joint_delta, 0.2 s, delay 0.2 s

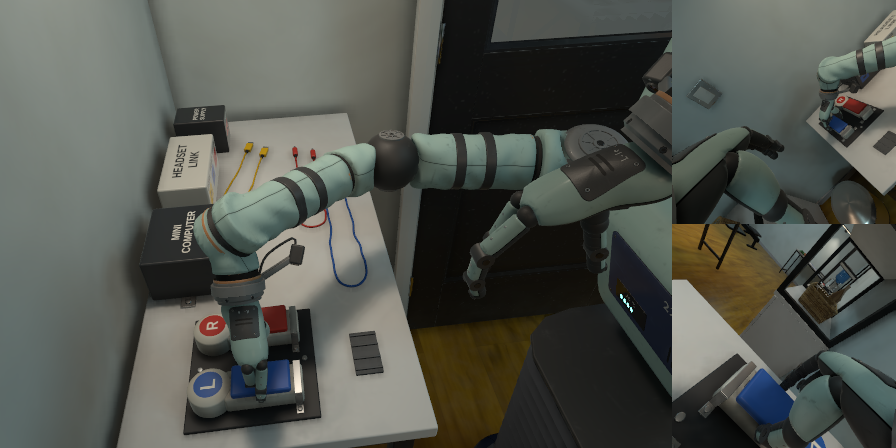R joints 102 37 -64 56 139 -87 -26, 648 -28 49, 0 0 -100, 2 100 0, 29, tips 12 9 104, 13 65 106, 6 38 53. L joints 159 69 -79 109 152 -122 118, 403 100 345, 0 0 -100, -100 0 0, 81, tips 13 10 103, 18 -89 104, 3 -90 105. Torso joints 123. Base. Camera 590 343 628, -9 -75 -66, -99 14 -2

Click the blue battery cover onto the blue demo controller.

R512502504494510484508506t500495500i500505500m500500500 L501500500500501500500500 B500500500
